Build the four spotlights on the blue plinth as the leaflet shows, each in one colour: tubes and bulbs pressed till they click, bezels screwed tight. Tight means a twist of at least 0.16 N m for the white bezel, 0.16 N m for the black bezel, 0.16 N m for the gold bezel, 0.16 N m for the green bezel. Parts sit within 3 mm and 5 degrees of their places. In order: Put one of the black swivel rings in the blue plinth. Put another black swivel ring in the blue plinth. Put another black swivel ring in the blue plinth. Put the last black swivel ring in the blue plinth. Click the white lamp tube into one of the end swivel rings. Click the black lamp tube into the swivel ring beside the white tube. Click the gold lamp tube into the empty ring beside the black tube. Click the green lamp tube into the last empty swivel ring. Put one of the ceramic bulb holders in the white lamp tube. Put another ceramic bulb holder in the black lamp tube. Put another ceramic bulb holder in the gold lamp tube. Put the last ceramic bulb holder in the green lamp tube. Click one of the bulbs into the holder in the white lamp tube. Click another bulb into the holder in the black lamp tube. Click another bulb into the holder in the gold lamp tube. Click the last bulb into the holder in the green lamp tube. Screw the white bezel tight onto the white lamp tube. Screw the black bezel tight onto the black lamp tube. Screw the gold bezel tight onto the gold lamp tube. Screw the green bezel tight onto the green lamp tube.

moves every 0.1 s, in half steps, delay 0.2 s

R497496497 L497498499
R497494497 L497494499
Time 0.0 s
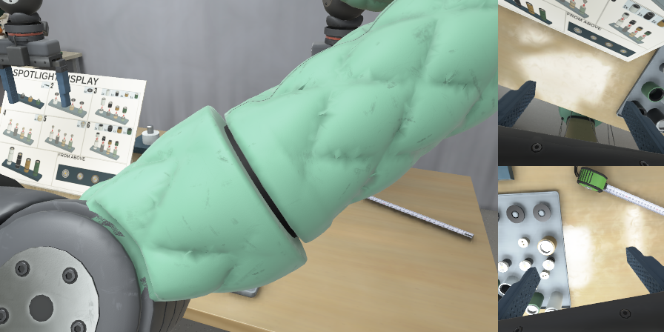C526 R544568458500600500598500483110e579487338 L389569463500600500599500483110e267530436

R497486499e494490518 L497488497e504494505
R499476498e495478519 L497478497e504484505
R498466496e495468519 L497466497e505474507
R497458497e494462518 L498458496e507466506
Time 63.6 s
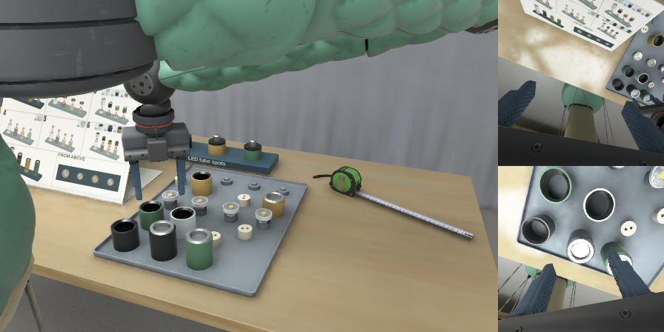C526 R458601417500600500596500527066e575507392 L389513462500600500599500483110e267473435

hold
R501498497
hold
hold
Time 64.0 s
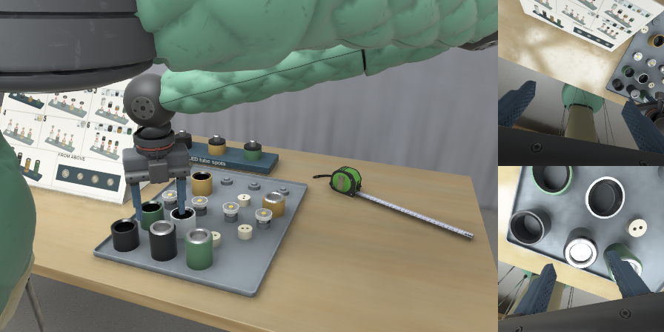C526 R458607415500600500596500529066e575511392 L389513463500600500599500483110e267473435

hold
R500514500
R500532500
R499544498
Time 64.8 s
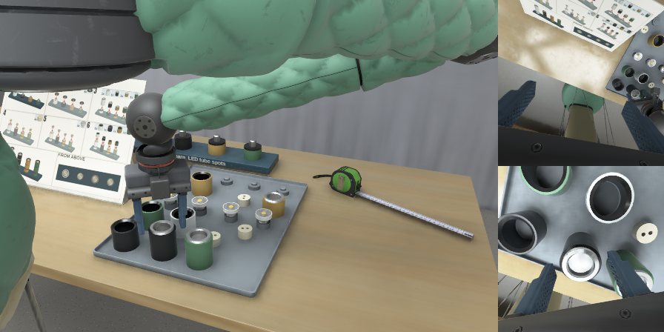C526 R459617416500600500596500529066e573516393 L389513463500600500599500483110e267473435

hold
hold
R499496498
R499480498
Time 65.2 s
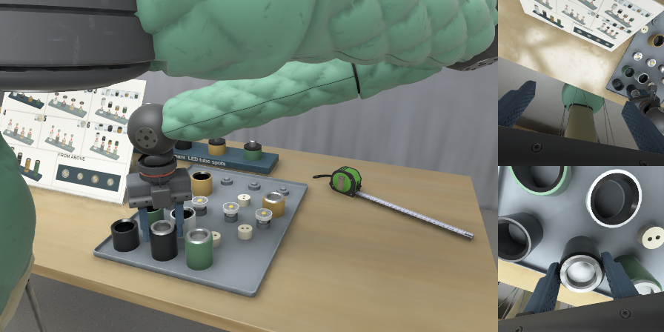C526 R459620416500600500596500529051e573518393 L389513463500600500599500483110e267473435

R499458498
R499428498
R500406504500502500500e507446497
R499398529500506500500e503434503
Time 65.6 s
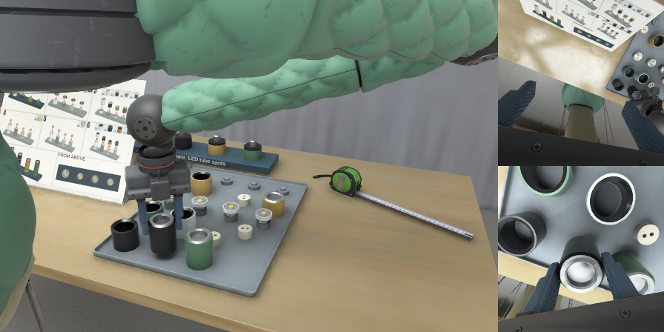C526 R458614416500600500596500529051e574516393 L389513463500600500599500483110e267473435

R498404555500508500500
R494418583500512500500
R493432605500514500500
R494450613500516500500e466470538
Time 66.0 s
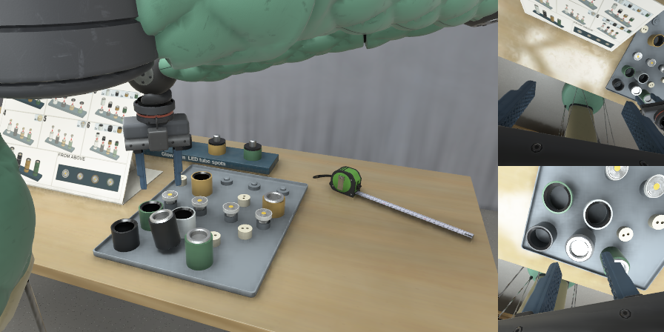C526 R458593425500600500597500524046e575503392 L389513462500600500599500483110e267473435

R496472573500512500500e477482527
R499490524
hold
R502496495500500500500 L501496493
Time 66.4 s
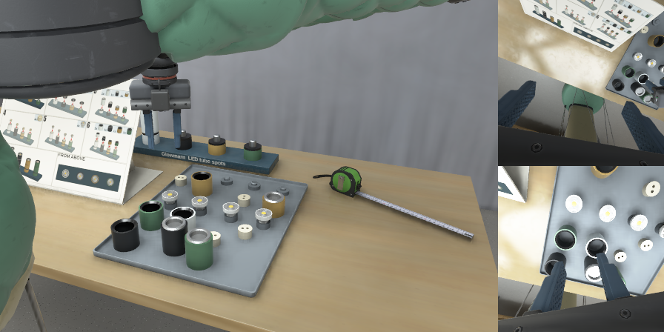C526 R457585444500600499599500514040e570497398 L389513463500600500598500483110e267473435

R505498487500500500500
R508498473502500499526
R513518449 L502498499
R521546426
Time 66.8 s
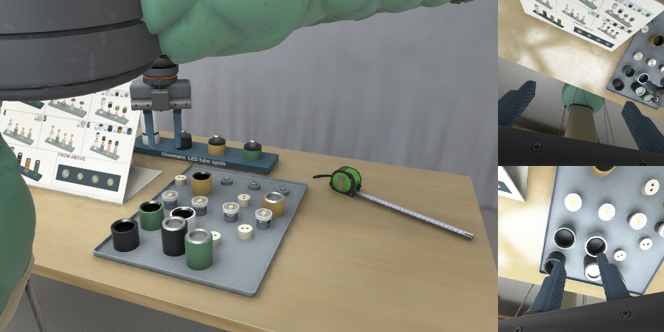C526 R458585442500600499599500514040e570497398 L389513462500600500599500483110e267473435

R525570415e526542469
R524582414501502502500e522546469
R516572435e513544479
R510556461e504540490
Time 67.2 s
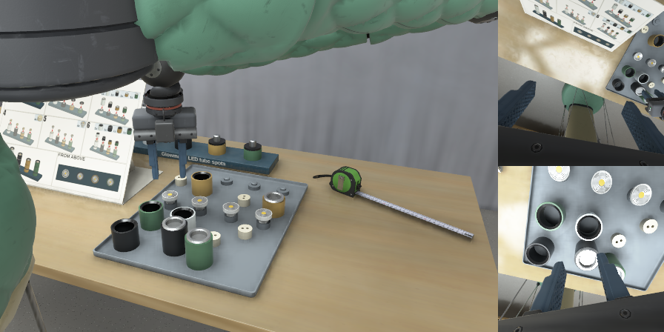C526 R462596427500600500599500514040e576502391 L389513463500600500599500483110e267474435

R504532483
R501514493
hold
hold
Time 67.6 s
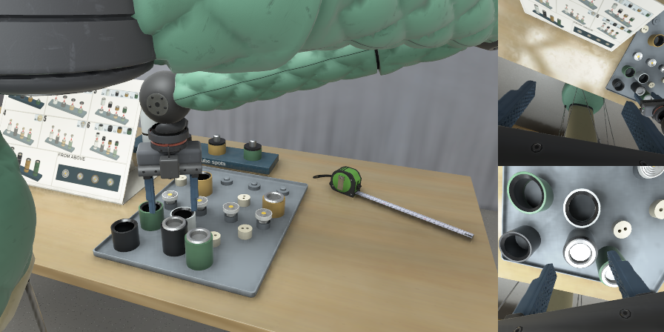C526 R464607419499600500599501513066e578510387 L389513463500600500599500483110e267474435

hold
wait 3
R498498496
hold
hold
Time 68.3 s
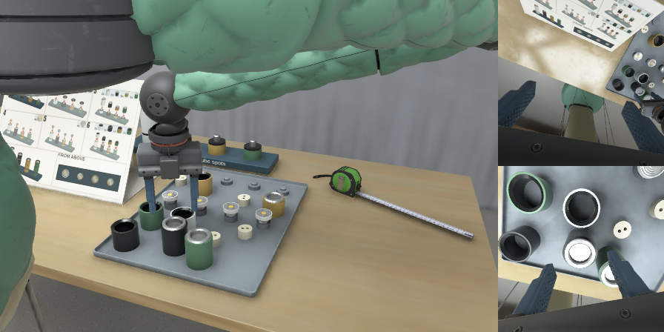C526 R464607419499600500599501513066e578510387 L389513463500600500599500483110e267473435

R499500498
R499514498
R501530497
R501544497
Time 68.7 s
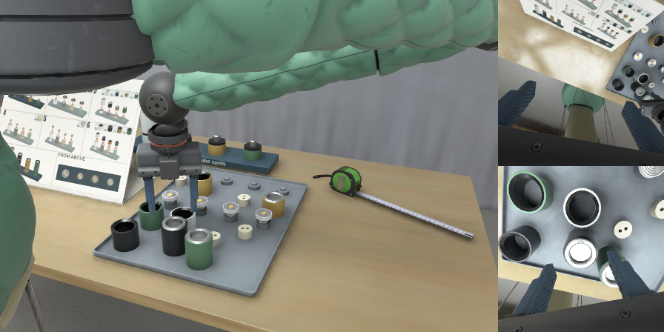C526 R464608419499600500599501514066e578510387 L389513463500600500599500483110e267473435

R499550498
R499538498e488522512
R499524498e491510510
R499508498
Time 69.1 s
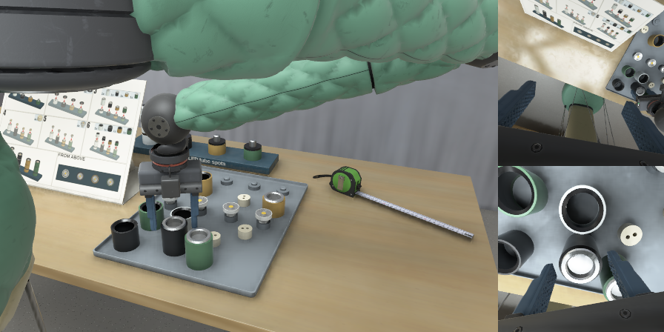C526 R464618419499600500599501514066e577516388 L389513463500600500599500483110e267473435

R501500497
R501498497
R499498498501500497474
hold
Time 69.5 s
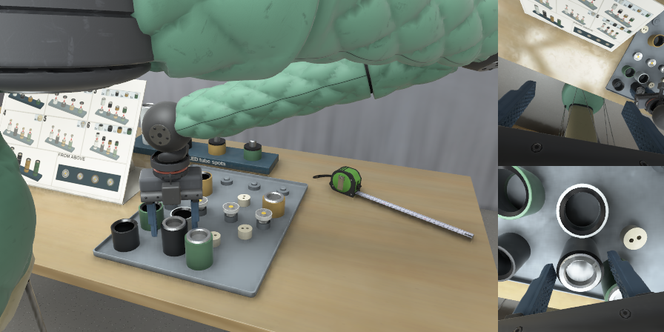C526 R464620419499600500599501513066e576517389 L389513463500600500599500483110e267474435

R499498498500500500500
hold
hold
hold
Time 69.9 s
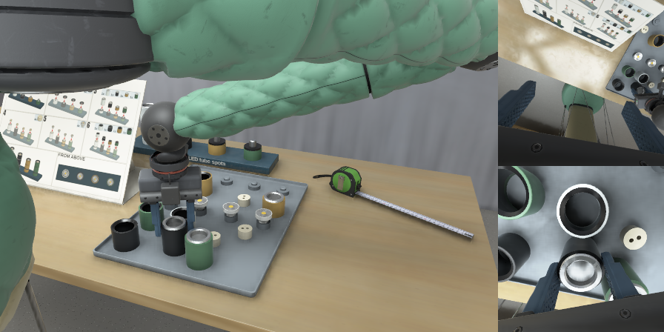C526 R464620419500600500599500513051e576517389 L389513463500600500599500483110e267474435

R501496497
R501494497
R499490498
R499484498
R499484498
hold
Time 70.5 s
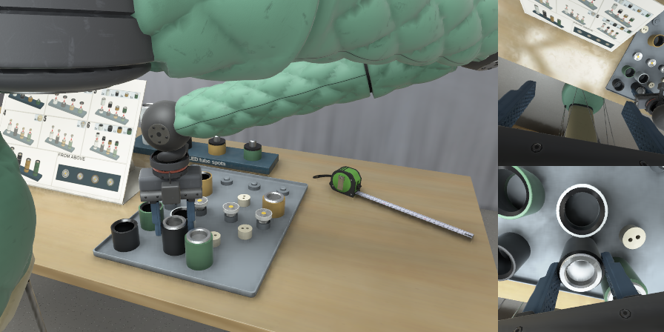C526 R464619419500600500599500514051e576517389 L389513463500600500599500483110e267474435

hold
hold
R501476497
R499452498
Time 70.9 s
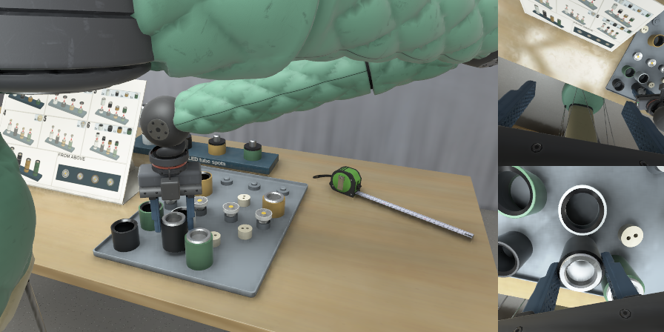C526 R464618419500600500599500514051e576516389 L389513463500600500599500483110e267474435

R498424505e503458501
R498404516500502500500e503446501
R495398550500506500500e494446511
R491410580500510500500e481450528 Le508508508
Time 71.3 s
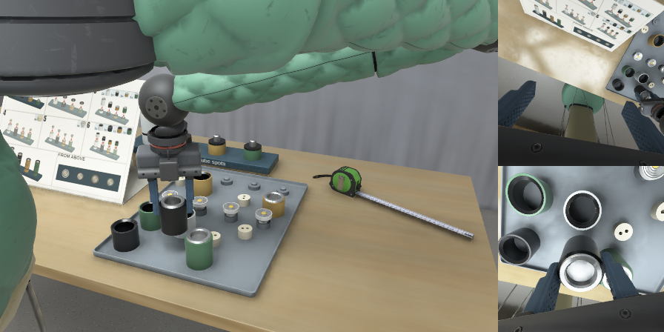C526 R464605421500600501599500513051e578511388 L389513463500600500599500483110e267474435

R488424605500512500500e471460539
R487440618500514500500e465470545
R488456625500514500500e454480555
R487466623500514500500e452490555
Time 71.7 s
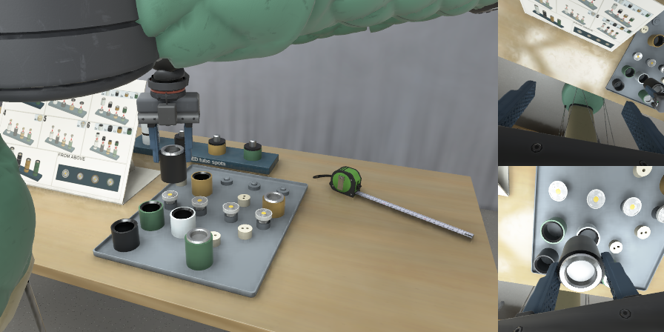C526 R462587440500600500600500505051e575499392 L389513463500600500599500483110e267474435

R488476625502514499500e448498557
R488482625502514499500e441500560
R487482627502516499500e440502558
R487484627503516501500e433510561
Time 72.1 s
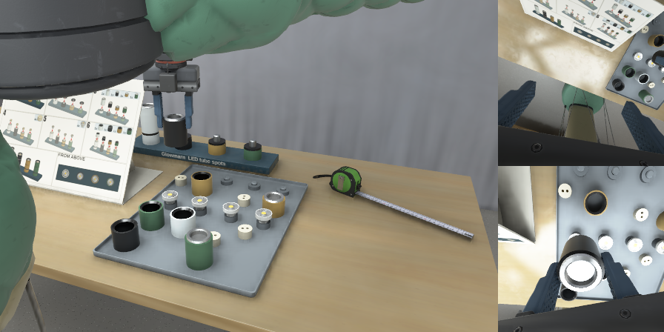C526 R459581468500600499600500494051e565496403 L389513463500600500598500483110e267474435

R488486629503514501500e430510560
R490488630502514499500e424512561
R490498628502514499500e416520562
R488506629504516498500e406526564
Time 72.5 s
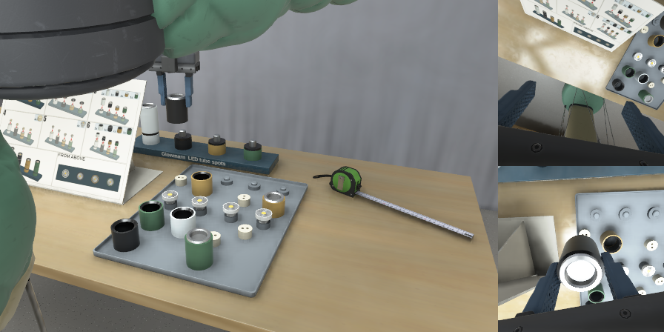C526 R456578497499600499599500483051e552495415 L389513463500600500599500483110e267474435

R490522624504516498500e402540561
R490540615502514499500e396550557
R493562596502510499500e398558550
R495576570504508498500
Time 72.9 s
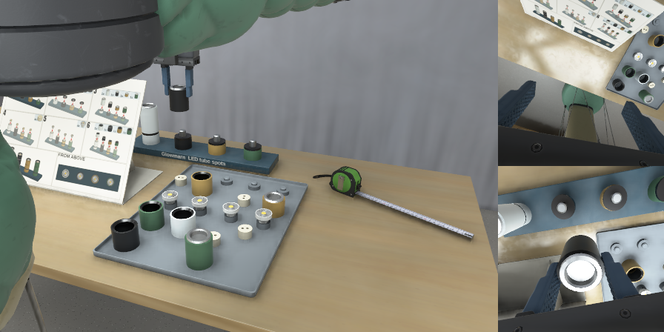C526 R453581526500600499596500471051e534499427 L388513463500600500599500483110e267474435

R499568539
R504550509
R505526496
R503506497
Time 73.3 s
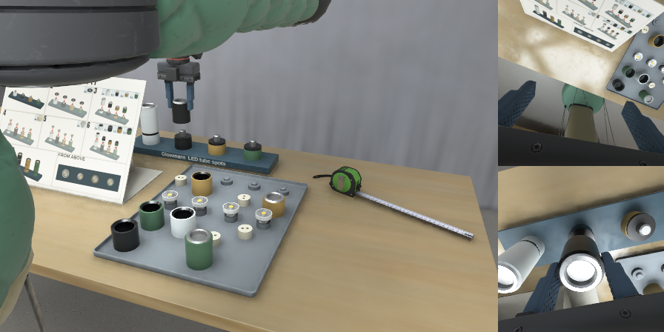C526 R451596540500600500594500467051e519509435 L388513463500600500598500483110e267473435

hold
hold
hold
hold
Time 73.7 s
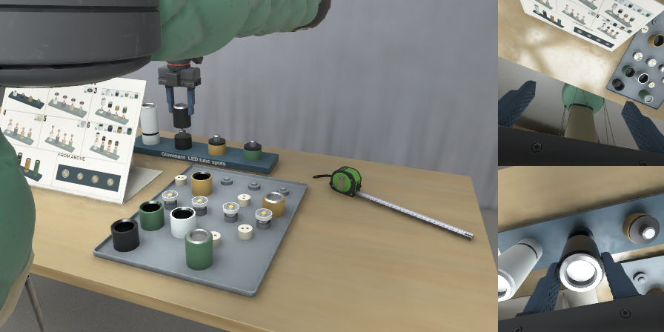C526 R452598539500600500594500467051e519511435 L389513463500600500599500483110e267473435

R505498496
hold
R505496496
hold
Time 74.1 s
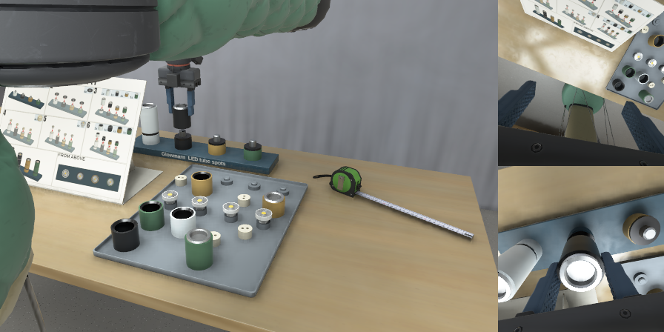C526 R452599540500600500594500467051e519511435 L388513463500600500599500483110e267473435

hold
hold
R500506496
R500514496
R500518496
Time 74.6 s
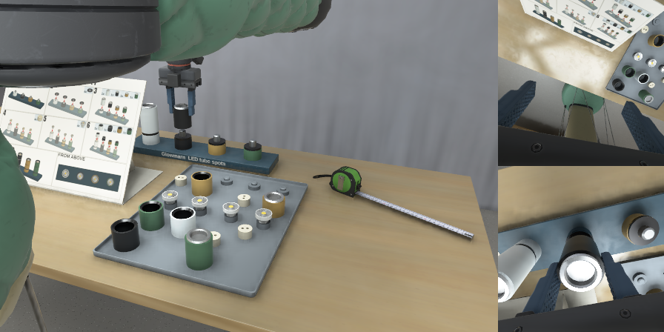C526 R452599539500600500594500467051e519511435 L389513463500600500599500483110e267473435

R501518497
R501518497e470520511
R503518497
R501514497
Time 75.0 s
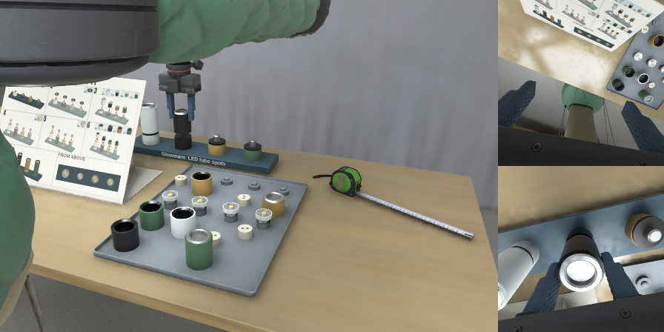C526 R452603539500600500594500467051e518514435 L389513463500600500599500483110e267473435

R501512497
R503518497
R503522497
hold
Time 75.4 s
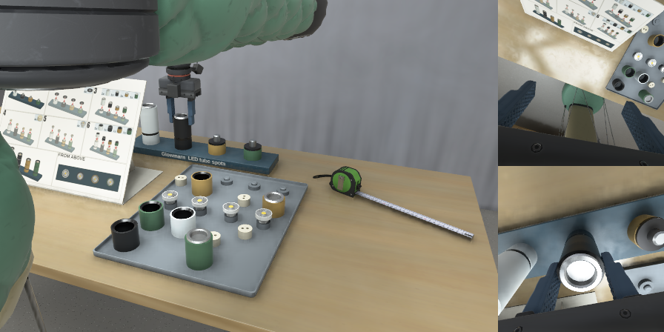C526 R452606539501600500594500467051e517515435 L389513462500600500599500483110e267473435

hold
R503512497
R503504497
R503496497
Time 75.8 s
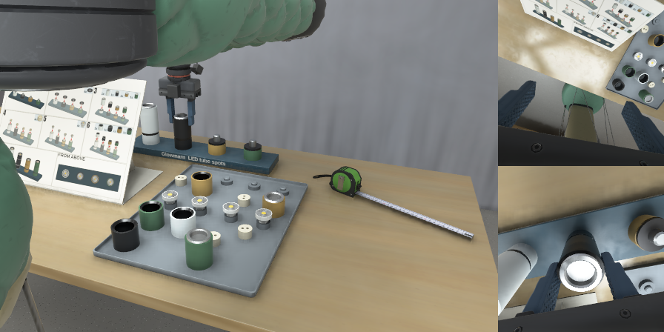C526 R451606539500600501594500467051e517516435 L389513462500600500599500483110e267474436

R503490497
hold
hold
R501494493
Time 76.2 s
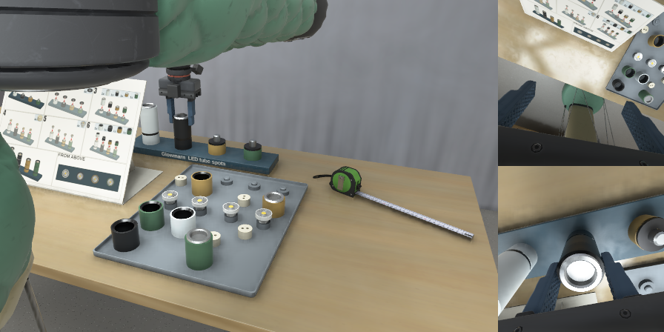C526 R451606539500600500594500467051e518515435 L389513463500600500599500483110e267474435

hold
hold
hold
R502494495500500500513
hold
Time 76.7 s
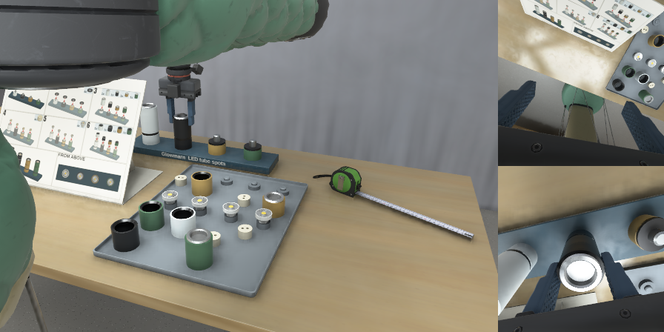C526 R451606539500600500594500467051e518515435 L389513463500600500599500483110e267473435

hold
hold
R501496497
R502494499
R502486499
